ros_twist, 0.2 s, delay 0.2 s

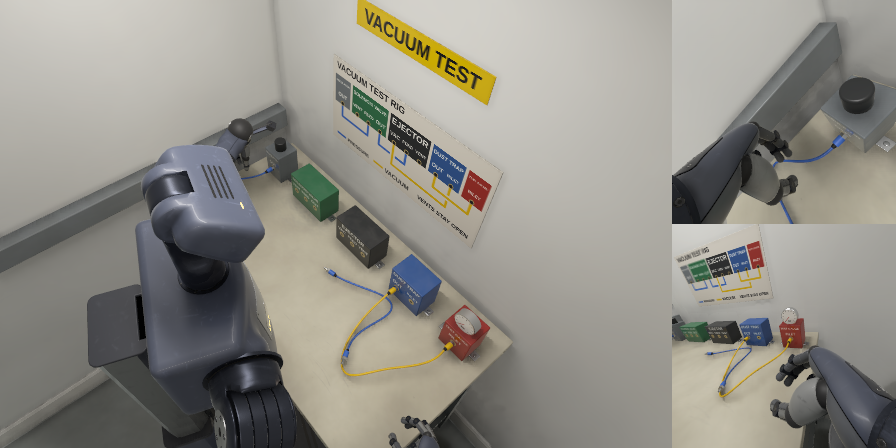R 350 -231 133, -18 72 -67, 93 35 13, 26, tips 15 26 125, 24 67 125, 6 68 125, -10 40 66, -21 39 60. L 196 710 132, -1 -13 -99, 16 -98 13, 26, tips 15 -26 124, 24 -67 125, 6 -67 125, -10 -40 66, -21 -39 59. Base. Camera 117 -436 1246, 20 57 -79, 95 -33 1

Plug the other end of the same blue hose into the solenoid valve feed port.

right_twist: {linear: {x: 0.000, y: 0.000, z: 0.000}, angular: {x: 0.00, y: 0.00, z: 0.00}}
right_gripper: {position: 0.026}
right_thumb: {thumb_x: 0.000, thumb_y: 0.000, thumb_z: 0.000}
right_index: {index_x: 0.000, index_y: 0.000, index_z: 0.000}
right_middle: {middle_x: 0.000, middle_y: 0.000, middle_z: 0.000}
right_ring: {ring_x: 0.000, ring_y: 0.000, ring_z: 0.000}
right_little: {little_x: 0.000, little_y: 0.000, little_z: 0.000}
left_twist: {linear: {x: -0.023, y: -0.058, z: -0.006}, angular: {x: -0.05, y: -0.19, z: -0.68}}
left_gripper: {position: 0.026}
left_thumb: {thumb_x: 0.000, thumb_y: 0.000, thumb_z: 0.000}
left_index: {index_x: 0.000, index_y: 0.000, index_z: 0.000}
left_middle: {middle_x: 0.000, middle_y: 0.000, middle_z: 0.000}
left_ring: {ring_x: 0.000, ring_y: 0.000, ring_z: 0.000}
left_little: {little_x: 0.000, little_y: 0.000, little_z: 0.000}
cmd_vel: {linear: {x: 0.000, y: 0.000}, angular: {z: 0.00}}
